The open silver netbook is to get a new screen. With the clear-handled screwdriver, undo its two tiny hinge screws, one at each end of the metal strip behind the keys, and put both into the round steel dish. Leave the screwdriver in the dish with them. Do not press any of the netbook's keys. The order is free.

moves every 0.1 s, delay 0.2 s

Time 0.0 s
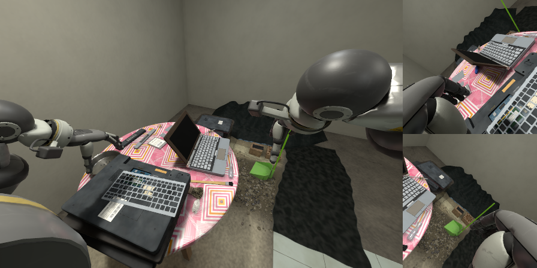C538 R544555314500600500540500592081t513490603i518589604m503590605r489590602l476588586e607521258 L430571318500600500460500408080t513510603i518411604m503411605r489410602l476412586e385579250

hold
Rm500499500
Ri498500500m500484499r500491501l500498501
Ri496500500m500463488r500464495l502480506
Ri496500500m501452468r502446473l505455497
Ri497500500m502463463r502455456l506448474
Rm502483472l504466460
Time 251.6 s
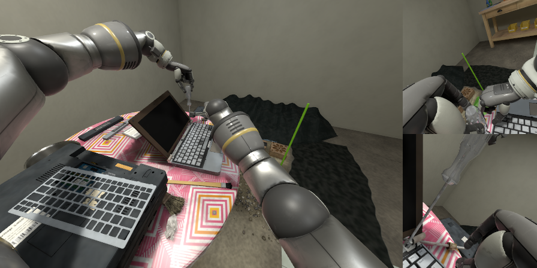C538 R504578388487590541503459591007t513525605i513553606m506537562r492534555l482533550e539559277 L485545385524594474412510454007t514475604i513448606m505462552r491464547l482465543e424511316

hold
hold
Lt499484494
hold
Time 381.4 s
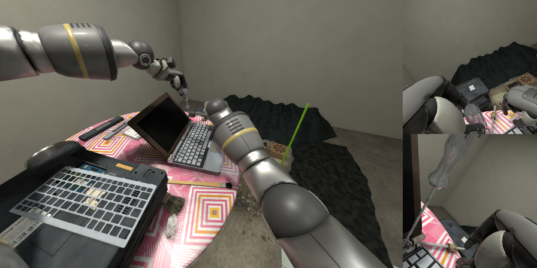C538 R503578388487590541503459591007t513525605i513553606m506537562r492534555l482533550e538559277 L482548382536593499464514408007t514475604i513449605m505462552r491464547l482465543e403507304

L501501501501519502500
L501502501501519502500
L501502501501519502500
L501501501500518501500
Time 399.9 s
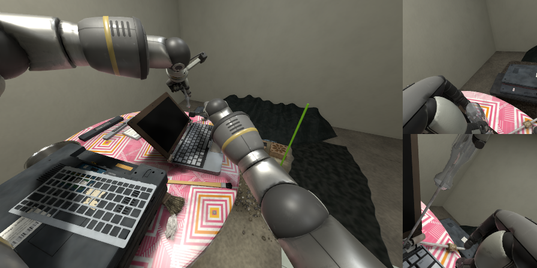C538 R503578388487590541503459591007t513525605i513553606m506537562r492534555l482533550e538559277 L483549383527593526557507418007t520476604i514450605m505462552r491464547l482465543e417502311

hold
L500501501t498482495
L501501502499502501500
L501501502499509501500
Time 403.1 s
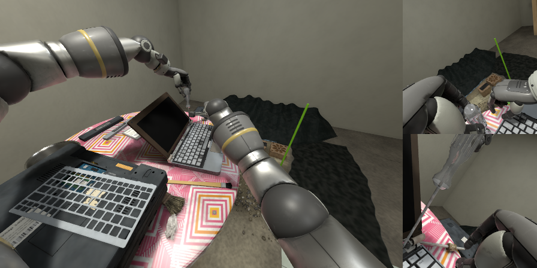C538 R503578388487590541503459591007t513525605i513553606m506537562r492534555l482533550e538559277 L484548384529594484431509428007t514475605i513449605m505462552r491464547l482465543e412514311

L501500501501518501500
L501500500501518500500t498483494i503518493
L501501500500518500500
L501500501500518501500
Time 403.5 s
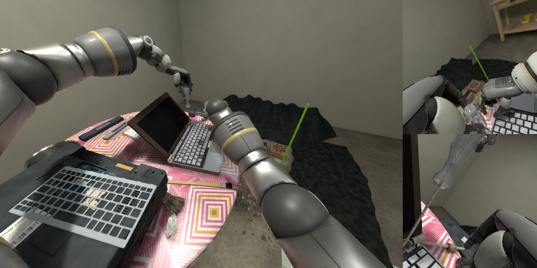C538 R503578388487590541503459591007t513525605i513553606m506537562r492534555l482533550e538559277 L484548384522595478414508450007t514475604i513449605m505462552r491464547l482465543e420516315

L502500501500518501500
L501501500501517501500t502482494
L500501500501510501500
hold
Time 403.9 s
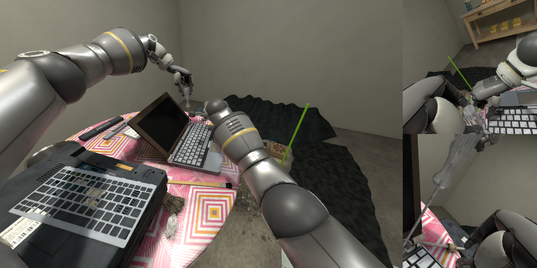C538 R503578388487590541503459591007t513525605i513553606m506537562r492534555l482533550e538559277 L484548384515595473403508476007t511475604i513449605m505462552r491464547l482465543e435517320

hold
hold
L501501500
L501502500499498499500
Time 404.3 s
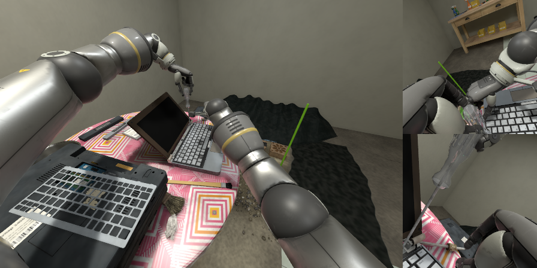C538 R503578388487590541503459591007t513525605i513553606m506537562r492534555l482533550e538559277 L484548384512595472402507481007t512475604i513449605m505462552r491464547l482465543e436517320

L500502500499491499500
L499502500500484499500
L498502500500481499500
L499503500499481500500
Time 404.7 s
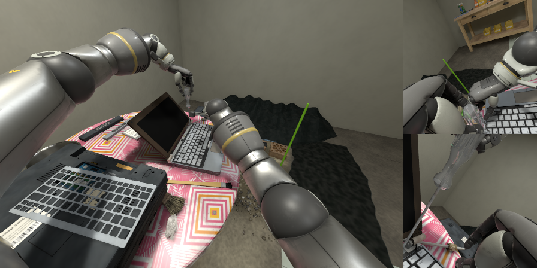C538 R503578388487590541503459591007t513525605i513553606m506537562r492534555l482533550e538559277 L484548384517595474405508469007t512475604i513449605m505462552r491464547l482465543e429517318

L500503500499481500500
L499503500500481499500
L498503500500480499500
L499503499499482499500t504483494
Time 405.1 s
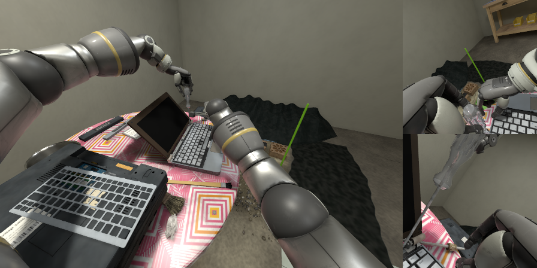C538 R503578388487590541503459591007t513525605i513553606m506537562r492534555l482533550e538559277 L484548384524595479418508443007t511475604i513449605m505462552r491464547l482465543e417516314

L500503499500490499500
L500503500500496500500
L500503501
hold
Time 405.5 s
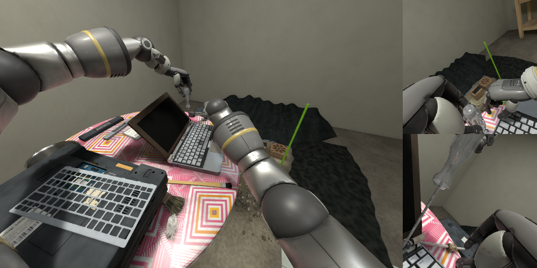C538 R503578388487590541503459591007t513525605i513553606m506537562r492534555l482533550e538559277 L484548384528594483429509430007t511475604i513449605m505462552r491464547l482465543e412514311

hold
L500504500500500500500
L500504500500498500500t505483494i503517493
L500504500500492500500
L499504500500487500500
L499504500499484500500
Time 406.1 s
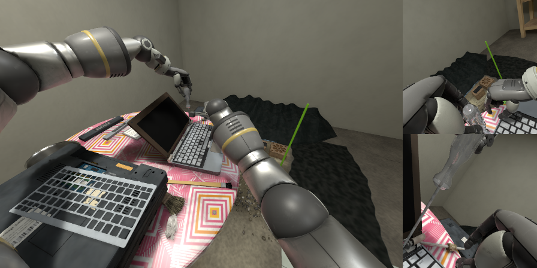C538 R503578388487590541503459591007t513525605i513553606m506537562r492534555l482533550e538559277 L484548384529594484431509428007t511475604i513449605m505462552r491464547l482465543e411514311

L499504500499483500500
L499504499499483499500t506482495i503517494
L499504499500483499500
L500504500500483500500
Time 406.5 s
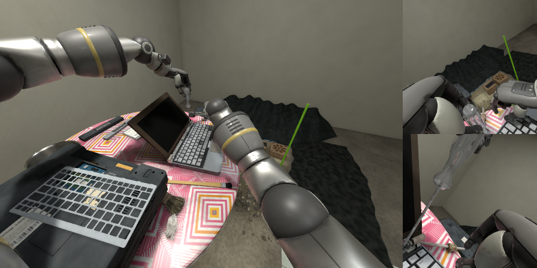C538 R503578388487590541503459591007t513525605i513553606m506537562r492534555l482533550e538559277 L484548384532594491449509414007t511476604i513449605m505462552r491464547l482465543e407510308

L500505500499485500500
L500505499499491500500
hold
hold
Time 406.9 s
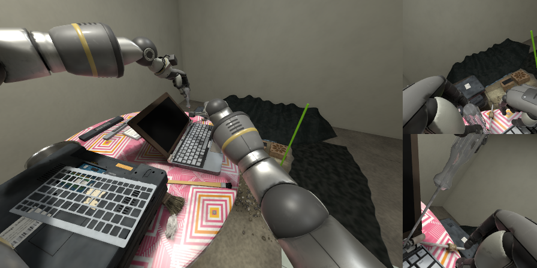C538 R503578388487590541503459591007t513525605i513553606m506537562r492534555l482533550e538559277 L484548384535594498470509405007t511475604i514448606m505462552r491464547l482465543e406507306

hold
hold
L500504501t507483495i502518493
L500504501500495501500
L499505501499488500500
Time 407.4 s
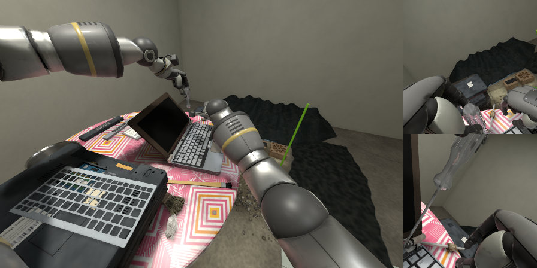C538 R503578388487590541503459591007t513525605i513553606m506537562r492534555l482533550e538559277 L484548384535594498471509405007t511475604i514448606m505462552r491464547l482465543e406506306

L499505499499484500500
L500504499499483500500
L500504500499483500500
L500505500500483500500t508482494i503517493
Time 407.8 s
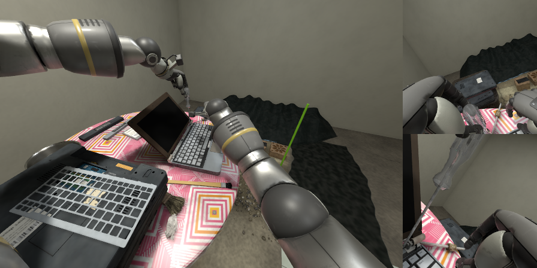C538 R503578388487590541503459591007t513525605i513553606m506537562r492534555l482533550e538559277 L484548384535594505491508401007t511475604i513449606m505462552r491464547l482465543e407503306

L500505499500483500500
L500505499499483500500
L500504500499487500500
hold
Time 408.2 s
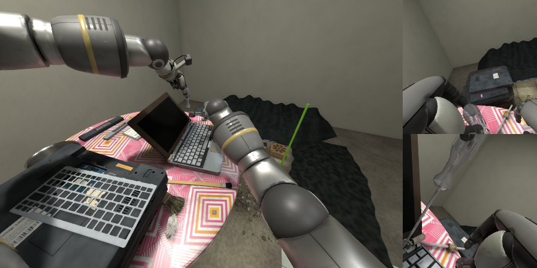C538 R503578388487590541503459591007t513525605i513553606m506537562r492534555l482533550e538559277 L484548384533593513515508401007t512475604i513449605m505462552r491464547l482465543e410500307

hold
L499504500500499500500
hold
hold
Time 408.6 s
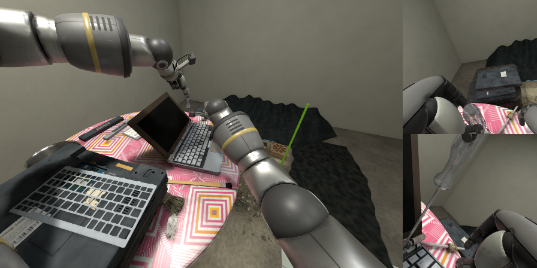C538 R503578388487590541503459591007t513525605i513553606m506537562r492534555l482533550e538559277 L484548384533593515520508402007t512475604i513449605m505462552r491464547l482465543e411500307

hold
L500505501499499500500
L500505500499494500500
L500505499499487500500
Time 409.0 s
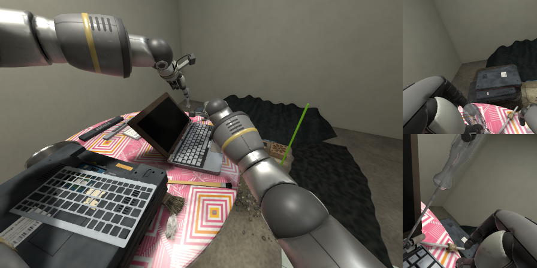C538 R503578388487590541503459591007t513525605i513553606m506537562r492534555l482533550e538559277 L484548384533593514520508402007t512475604i513449605m505462552r491464547l482465543e411500307

L500505499499483500500
L500505500499481500500
L500506500499481500500
L500506500499481500500
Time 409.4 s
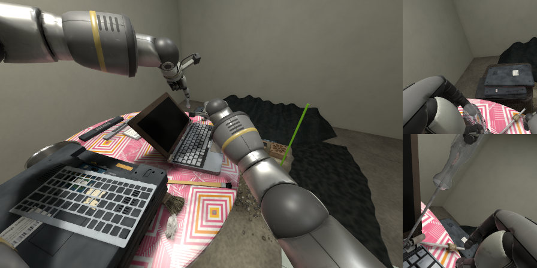C538 R503578388487590541503459591007t513525605i513553606m506537562r492534555l482533550e538559277 L484549384530593521541507409007t512475604i513449605m505462552r491464547l482465543e415498308

L500505500499481500500
L501505500499481500500
L500506500500485500500
L500506500
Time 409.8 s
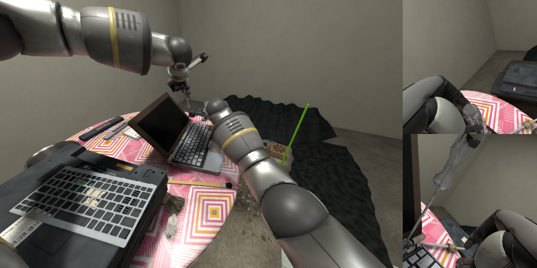C538 R503578388487590541503459591007t513525605i513553606m506537562r492534555l482533550e538559277 L484548384524593528564506424007t512475604i513449605m505462552r491464547l482465543e423495311

hold
L500505500499499500500
hold
Lt509483494i503517494
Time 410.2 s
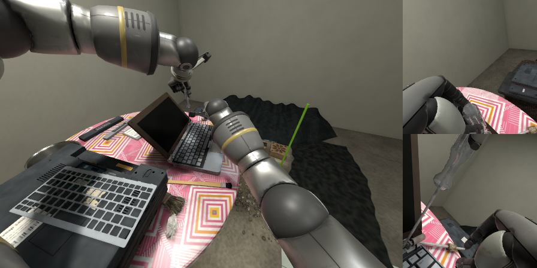C538 R503578388487590541503459591007t513525605i513553606m506537562r492534555l482533550e538559277 L484549384523593529569506428007t512475604i513449605m505462552r491464547l482465543e424495311

hold
hold
hold
hold
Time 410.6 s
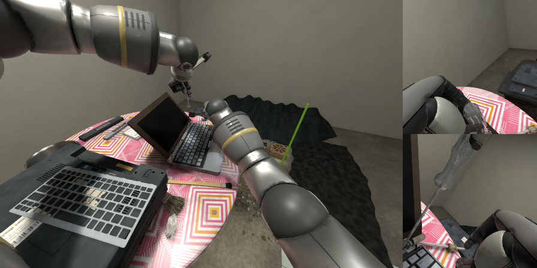C538 R503578388487590541503459591007t513525605i513553606m506537562r492534555l482533550e538559277 L484549384523593529569506428007t514475604i514448606m505462552r491464547l482465543e424495311

hold
hold
L500505500499494500500
L500505500498487500500
